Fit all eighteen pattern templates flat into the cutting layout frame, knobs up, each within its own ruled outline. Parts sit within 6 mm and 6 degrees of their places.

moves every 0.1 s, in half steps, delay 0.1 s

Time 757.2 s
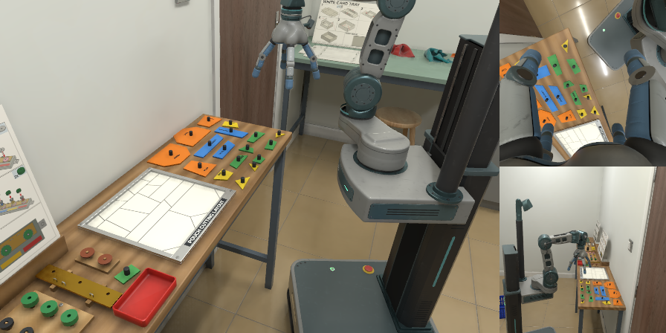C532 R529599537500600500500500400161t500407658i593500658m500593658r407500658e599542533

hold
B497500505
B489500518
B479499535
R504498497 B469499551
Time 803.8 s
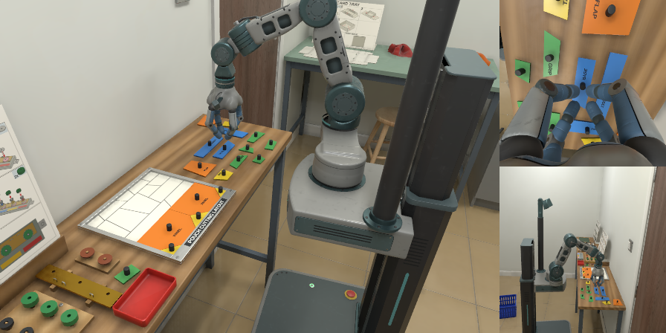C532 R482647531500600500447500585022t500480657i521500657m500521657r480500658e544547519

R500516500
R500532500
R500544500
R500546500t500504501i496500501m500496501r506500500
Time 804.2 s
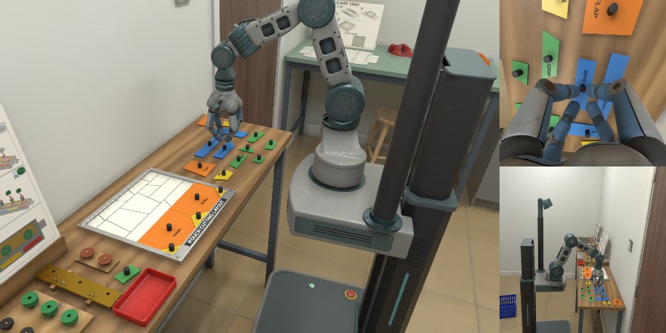C532 R482652531500600500446500584022t500480657i521500657m500521657r480500658e541548519

R500536500
R500522500t500504500i496500500m500496500
R500510500t500506500i494500500m500494500r506500500
Rt500506500i494500500m500494500r506500500
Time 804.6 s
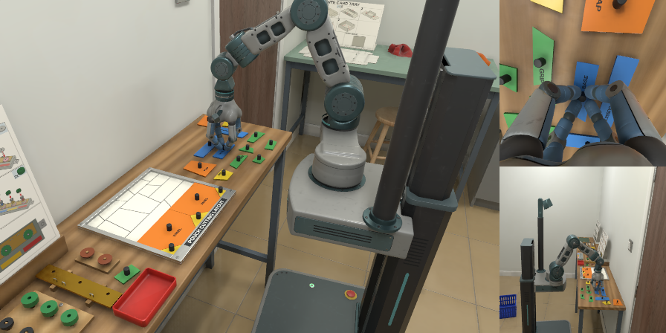C532 R482658531500600500446500584013t500485658i516500658m500516658r486500658e539550520

Rr506500500
Rt500503498i495500498m500496498r505500497
R500502500t500509494i487500492m500487492r514500491
R500494500t500514491i479500487m500479487r522500486
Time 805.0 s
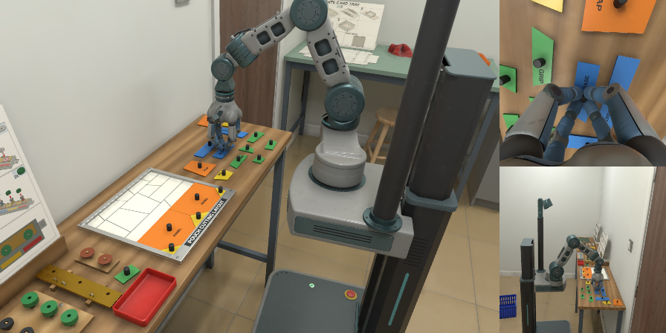C532 R482658531500600500446500584008t500487658i514500658m500514658r488500658e539550520

R500478500t500515491i477500485m500477486r524500485
R497464494500492500500
R494460485500480500500m500478486
R486464472500460500500
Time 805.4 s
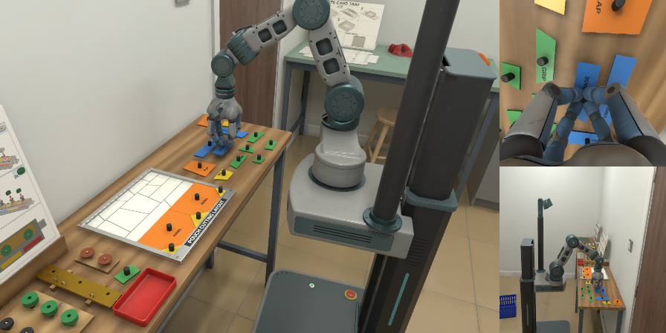C532 R482653530500600500443500582006t500488657i514500657m500513657r488500658e541548519

R480474456500438500500
R474486445500422498500
R471494437500414498500e479508481
R471498435500410500500
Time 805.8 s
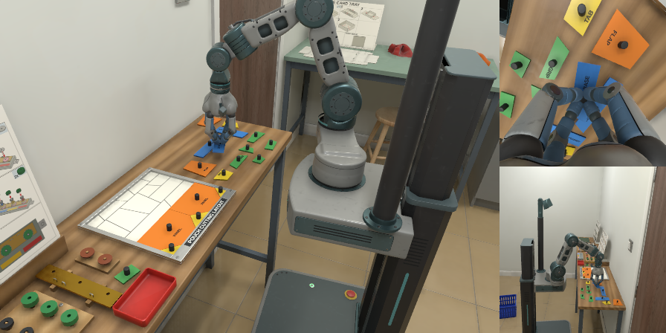C532 R477649521500600500412500548006t500488657i514500657m500513657r488500658e539548516

R471500435500410500500
R469500436500410500500
R469500436500410500500
R471500437498410500500
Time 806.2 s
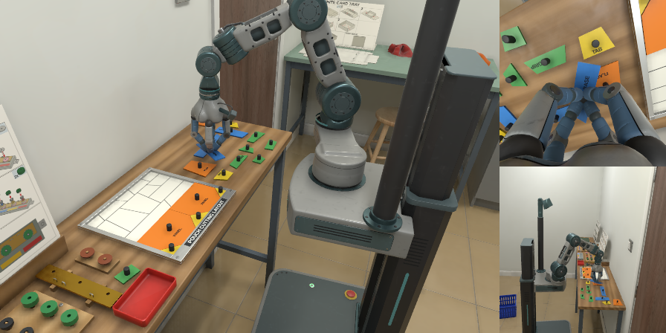C532 R470649506500600500403500476006t500488657i514500657m500513657r488500658e533548511

R471500437498410500500
R471500437500410500500
R471500435500410502500
R471500435500410502500
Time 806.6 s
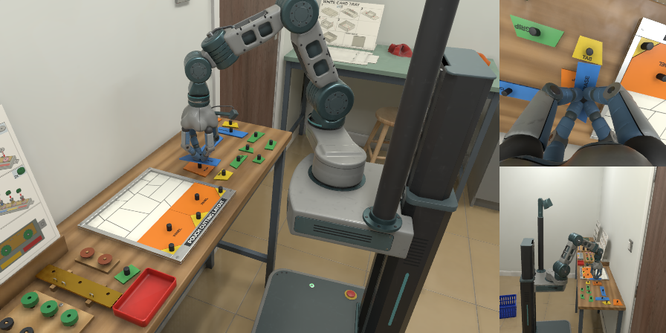C532 R464649492500600500437500422006t500488657i514500657m500513657r488500658e526549507

R469500436500408500500e470514474
R469498436500408500500
R471500435500410500500
R472500439500412500500
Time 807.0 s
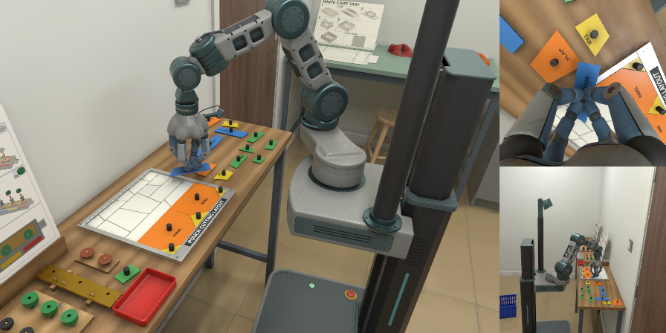C532 R458648481500600500491500400006t500488657i514500657m500513657r488500658e519552501

R474502441500416500500
R477508451498430502500
R483518464498450502500
R491524481500470500500
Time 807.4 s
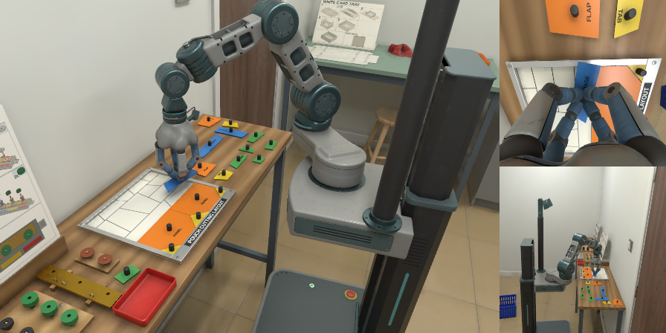C532 R453650469500600500544500410006t500488657i514500657m500513657r488500658e512554495

R497526492500486500500
R498520498
R500510500
hold
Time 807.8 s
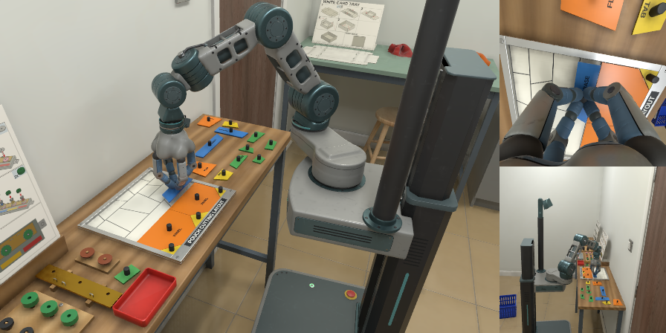C532 R452654467500600500553500415006t500488657i514500657m500513657r488500658e510555494

hold
hold
R502504502
R504508501500498500500
R502510502
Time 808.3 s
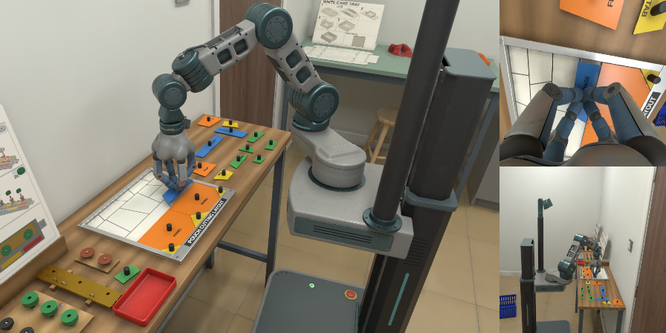C532 R453655467500600500553500415006t500488657i514500657m500513657r488500658e510556494

R502512502
R504508501t500513493i477500486
R508504503t500510495i482500490m500483490r518500490
Rt500503498i494500497m500494497r506500497
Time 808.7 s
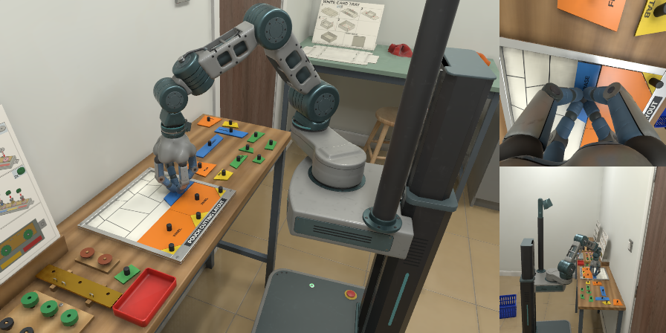C532 R453657468500600500553500416006t500488657i514500657m500513657r488500658e510556494

R502502500t500499500i501500500m500501500r499500500
R500500500t500497500i503500500m500503500r497500500
R502496500t500495500i505500500m500505500r495500500
Rt500493499i507500499m500507499r491500499
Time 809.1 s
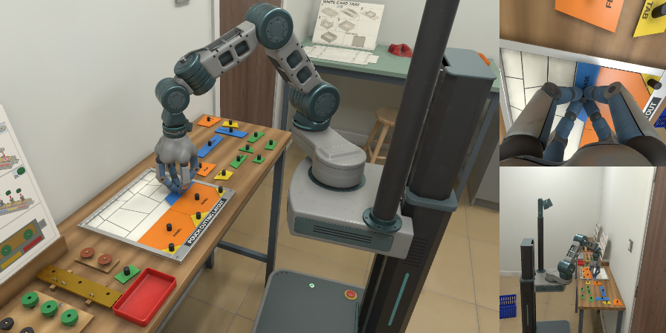C532 R454657468500600500553500415011t500485657i516500658m500515658r486500658e511555494

R500498500t500495500i504500500m500505500r493500499
Rr496500500
Rr499500500
hold
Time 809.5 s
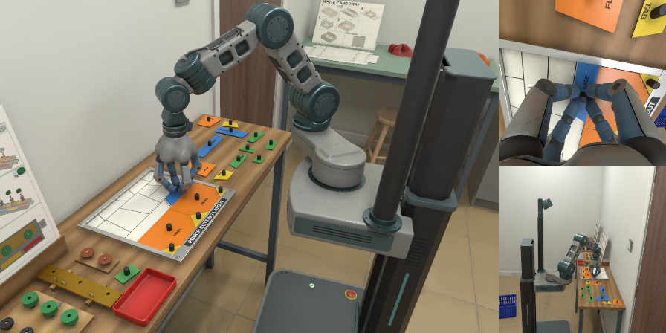C532 R454657468500600500553500415022t500479657i521500658m500521657r479500658e511555494

R500492500
R500478500
R504466512500504500500
R506462529500508500500
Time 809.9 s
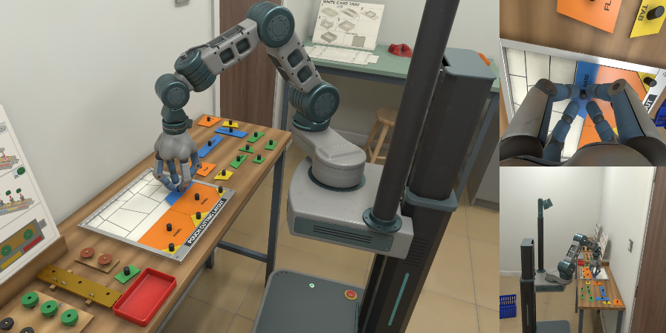C532 R454653469500600500553500415022t500479657i521500658m500521657r479500658e512554495

R512466559500514500500
R518476590500522500500e540490543
R524486616500530500500e543492551
R527494627500532498500e543490553
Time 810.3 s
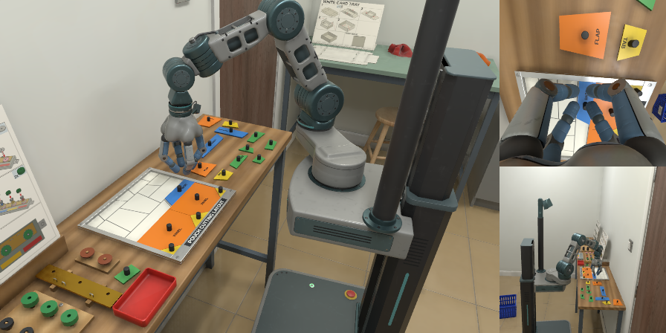C532 R458647486499600500539500408022t500479657i521500658m500521657r479500658e521551504

R528498631500534498500e541490551
R528500633502534500500e539496547
R530500633502534500500
R528500629500532500500
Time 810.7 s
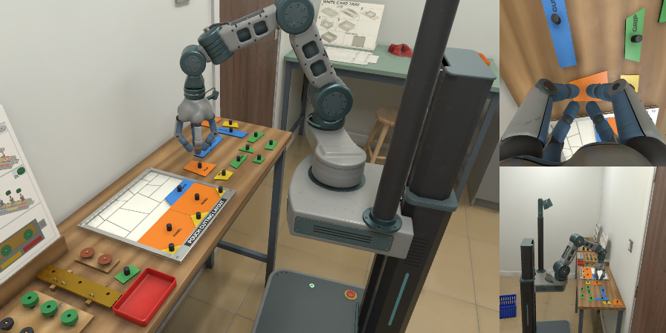C532 R464647514500600500516500401022t500479657i521500658m500521657r479500658e529550514

R524500620500530500500
R522500604502526500500
R516500575502520500500
R508500541
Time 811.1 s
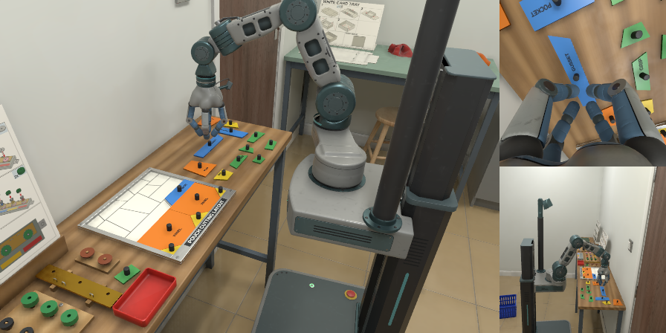C532 R469647536500600500496500400022t500479657i521500658m500521657r479500658e532550521

R502500518500504500500
hold
hold
hold
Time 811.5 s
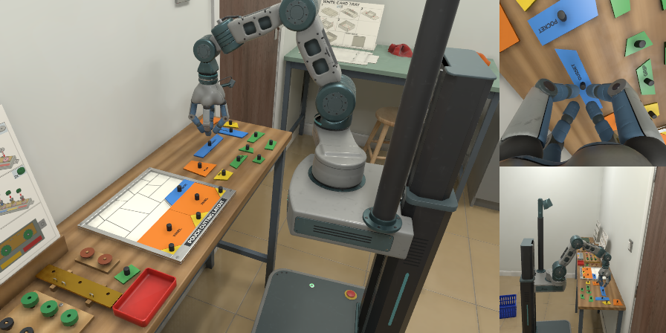C532 R469647537500600499495499400022t500479657i521500658m500521657r479500658e532550522

R500518500
R500536502
R500546502
R500544500t500504500i494500500m500495500r505500500
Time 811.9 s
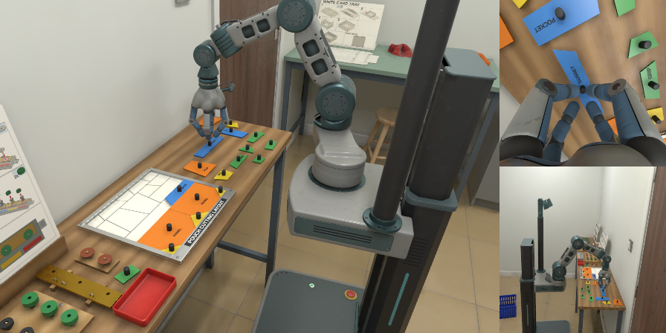C532 R469653538500600500495500400022t500479657i521500658m500521657r479500658e530552523

R502536500
R500522500t500504500m500495500r505500500
R500510500t500505500i494500500m500495500r505500500
Ri494500500m500495500r505500500
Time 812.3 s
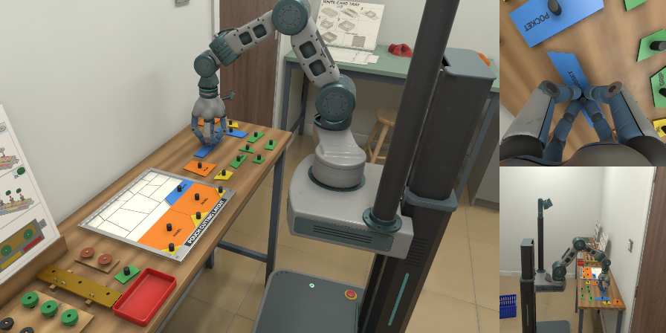C532 R469659538500600500495500400013t500484657i515500658m500516658r484500658e528553523

Rt500505500i494500500m500495500r505500500
Rt500502499i495500498m500496498r504500498
Rt500507496i487500492m500488493r513500493
R500492500t500512492i479500486m500480487r521500487
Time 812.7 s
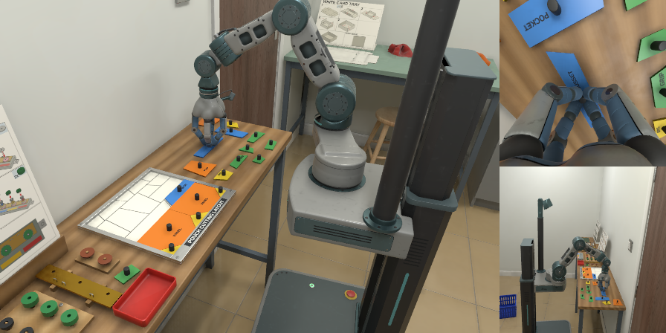C532 R469659538500600500495500400008t500487657i513500658m500513657r486500658e528553523

R500476498t500514492i477500485m500478486r523500486
R496464488
R492460471r522500486
R482464444
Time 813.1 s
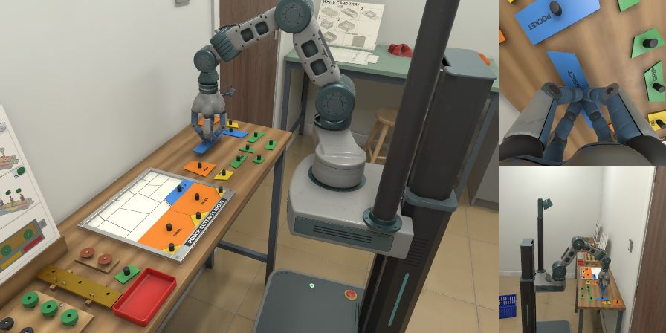C532 R469652535500600500495500400006t500487656i512500657m500513657r487500657e530551522

R474474415e492496469
R467484391e479500463
R464492380e472504459
R463498374
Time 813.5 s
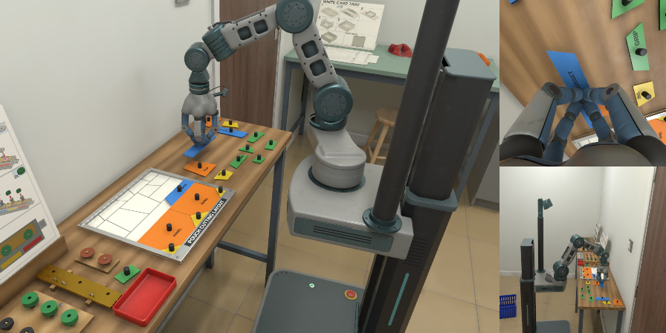C532 R462648514500600500495500400006t500487656i512500657m500513657r487500657e527551514

R462502372
R463502374500500500500
R463500374
R463500374
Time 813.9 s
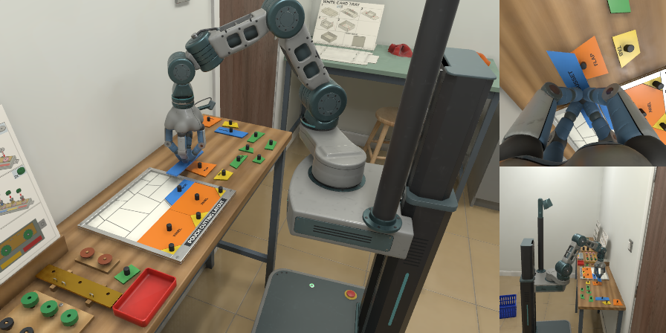C532 R454649488500600500495500400006t500487656i512500657m500513657r487500657e517552504

R461500374
R463500374e448526440
R463498374e449530436
R463500378
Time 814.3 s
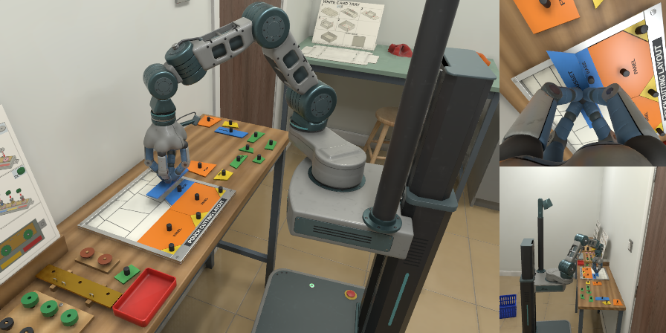C532 R446648461500600500495500400006t500487656i512500657m500513657r487500657e506557491

R464502384
R471510403
R480518428
R488526459
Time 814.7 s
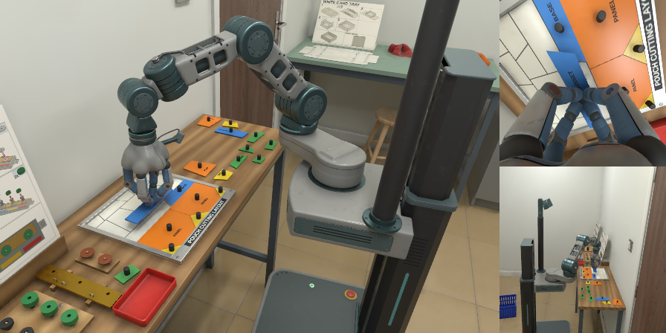C532 R440651441500600500495500400006t500487656i512500657m500513657r487500657e496562478

R496528482
R498520498
R500510502
hold
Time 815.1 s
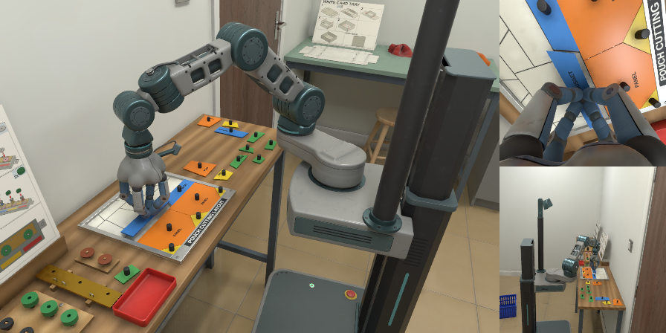C532 R439655438500600500495500400006t500487656i512500657m500513657r487500657e495564476

R500500500
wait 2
R504500497500498500500
R505502493500496500500
hold
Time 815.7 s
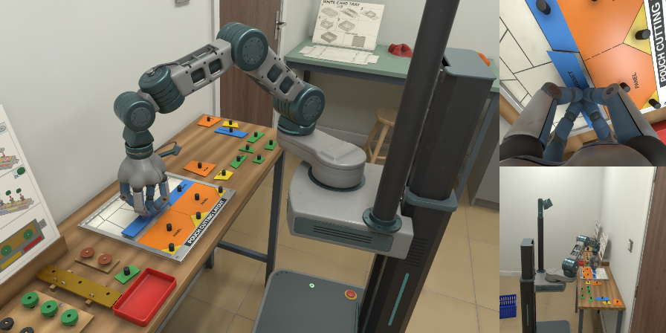C532 R439655438500600500496500400006t500487656i512500657m500513657r487500657e495564476

R502504498
R502508500
R502512500
R506508497
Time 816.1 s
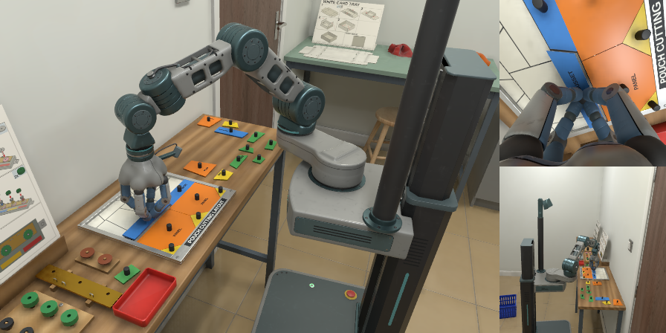C532 R440657437500600500497500400006t500487656i512500657m500513657r487500657e495564476

R510504497t500509495i483500490m500484491r517500490
R508500497t500503498i494500497m500494497r506500497
Rt500499500i501500500m500501500r499500500
Rt500497500i503500500m500503500r497500500
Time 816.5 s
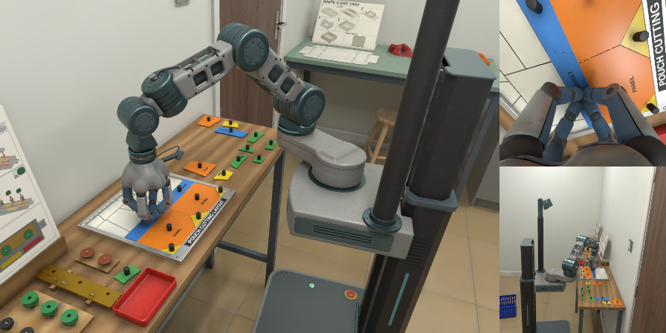C532 R441657437500600500497500400009t500486657i513500658m500514657r486500658e495564476

R502496500t500495500i505500500m500505500r495500500
R500496500t500494500i508500499m500506499r494500499
Ri506500500m500505500
Rt500498501r498500500
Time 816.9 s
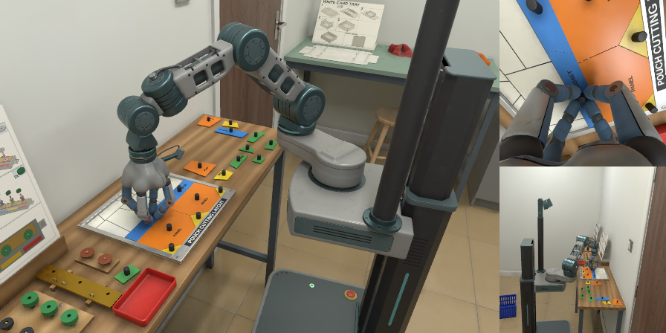C532 R441657437500600500497500400021t500480657i520500657m500520657r479500657e495564476

Ri501500500
hold
R500492500
R502478502
R510466511
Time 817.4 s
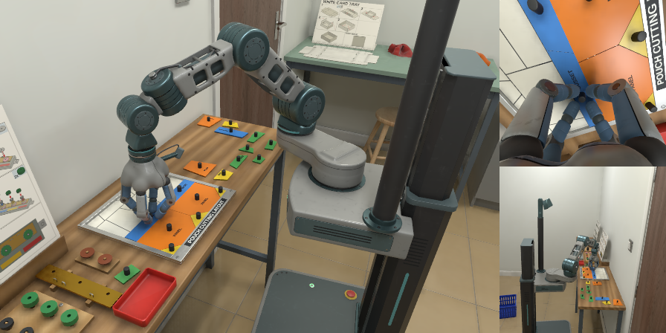C532 R441655437500600500497500400022t500480658i520500657m500520657r479500657e496563476

R522462525
R541466549500498500500
R563474574e566466558
R581484594e584466569
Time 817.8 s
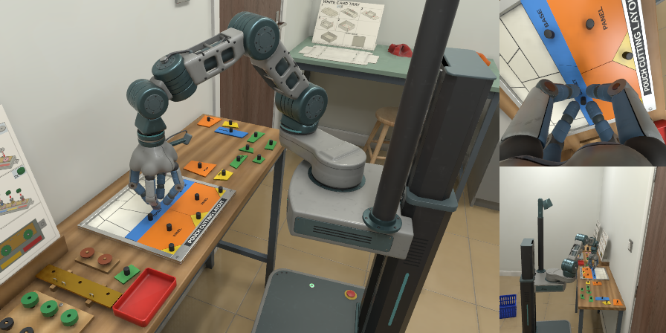C532 R449648446499600500498500400022t500480658i520500657m500520657r479500658e505557484

R591492605500498498500
R593498608
R593500608500496498500
R593500608
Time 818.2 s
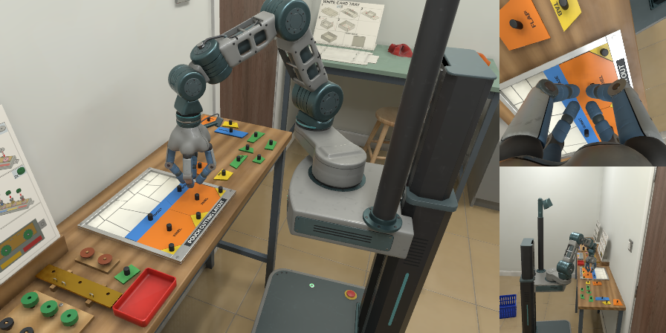C532 R468647468499600499499499400022t500480658i520500657m500520657r479500657e526549499

R596500610
R594500610502498498500
R593500608
R593500608502498498500
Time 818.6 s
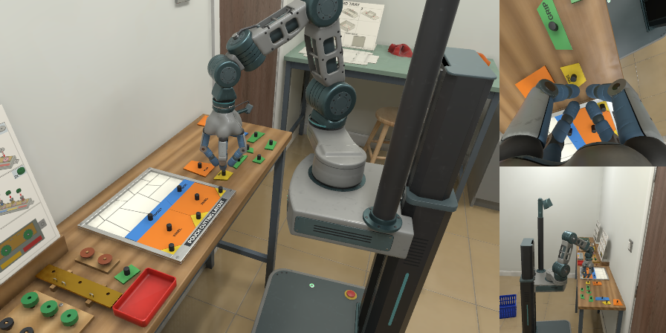C532 R488647491499600499501499400022t500480658i520500657m500520657r479500657e547543509

R593500608502498498500
R584500600
R572500585502498500500
R553500561
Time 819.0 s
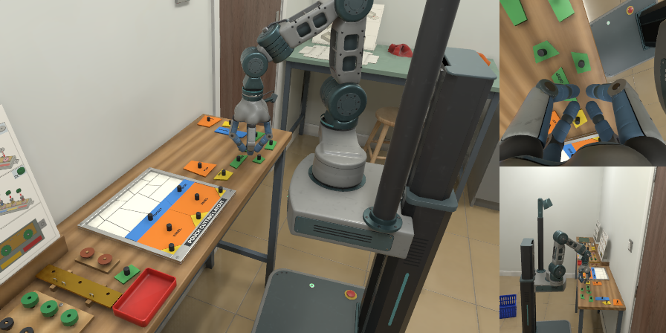C532 R506647512499600500502500400022t500480658i520500657m500520657r479500657e566541513

R531500536
R512500515500500498500
R501500504
hold
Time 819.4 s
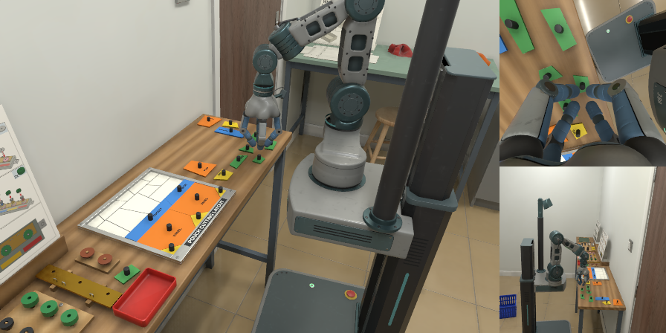C532 R511647516500600499503499400022t500480658i520500657m500520657r480500657e570541513

hold
R500500500
R500502500
R500516500
R500532500e479506495
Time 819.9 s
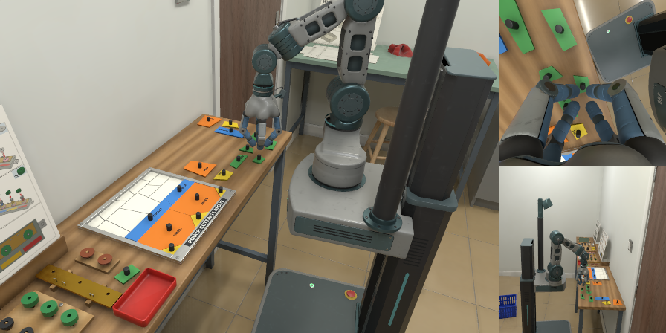C532 R511648516500600500503500400022t500480658i520500657m500520657r479500657e569541513

R498544500e471508494
R502546500t500505500i495500500m500496500r505500500
R500536500
R500522500t500505500m500496500r505500500
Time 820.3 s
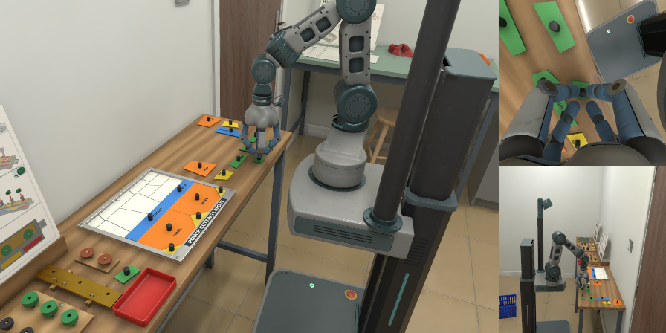C532 R511657517500600500503500400018t500482658i519500657m500519657r481500658e563543513

R500510500t500506500i495500500m500496500r505500500
Rt500505500i495500500m500496500r505500500
Rt500506500i495500500m500496500r505500500
Rt500503498i496500498m500496498r505500498
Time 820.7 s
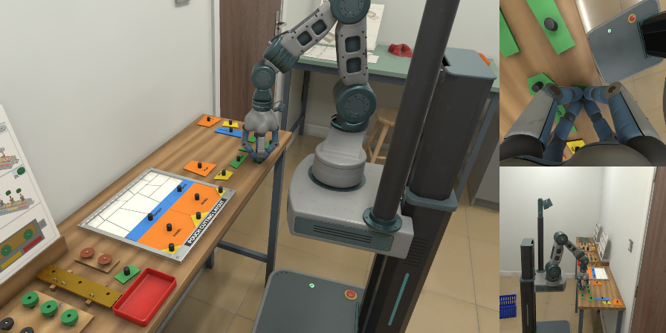C532 R511659517500600500503500400009t500487658i514500658m500516658r486500658e562543513

Rt500509494i487500492m500487492r513500492
R500492500t500514490i479500486m500479487r521500486
R498476498t500515491i478500486m500478487r522500486
R491464491t500514492
